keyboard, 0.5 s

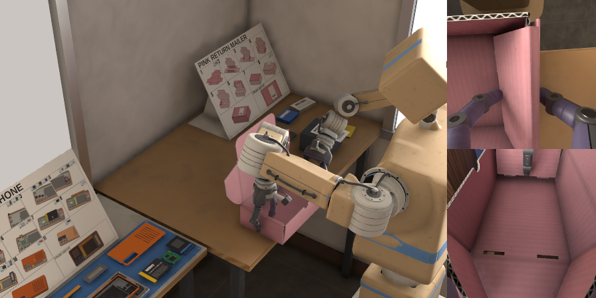R 247 1297 1666, -46 58 -67, -82 0 57, 126, tips 0 -87 139, 0 86 139. L 117 1298 1493, 0 100 0, -61 0 -80, 39, tips 0 25 146, 0 -30 148. Base. Camera 2135, 0 57 82, 100 0 0

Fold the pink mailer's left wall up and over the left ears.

R> x1 L> d1 f2 w1 i1 l1 x6 thumb 0 -4 0 index 0 2 -1
